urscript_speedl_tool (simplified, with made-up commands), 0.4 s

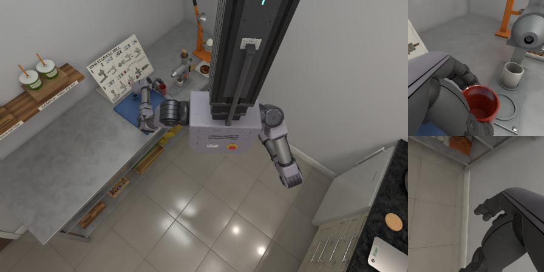R 525 1419 748, 36 92 -14, -26 25 93, 96, tips 15 -12 123, 26 105 124, 5 106 125, -16 106 122, -40 102 103. L -204 1389 1107, 64 77 5, 8 -1 -100, 51, tips 14 -13 124, 23 -78 125, 5 -79 125, -12 -43 56, -28 -40 50. Base. Camera 1475, 6 88 46, 100 -7 0

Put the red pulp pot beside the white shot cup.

right: speedl(in_tool([0.000, 0.000, 0.000, 0.00, 0.00, 0.00]), a=5)
right: rq_move(0)
right: set_thumb([0.000, 0.000, 0.000])
right: set_index([0.000, 0.000, 0.000])
right: set_middle([0.000, 0.000, 0.000])
right: set_ring([0.000, 0.000, 0.000])
right: set_little([0.000, 0.000, 0.000])
left: speedl(in_tool([0.094, -0.060, 0.110, -0.04, -0.01, 0.05]), a=5)
left: rq_move(160)
left: set_thumb([0.000, 0.000, 0.000])
left: set_index([0.000, 0.000, 0.000])
left: set_middle([0.000, 0.000, 0.000])
left: set_ring([0.000, 0.000, 0.000])
left: set_little([0.000, 0.000, 0.000])
set_base([0.000, 0.000, 0.000])
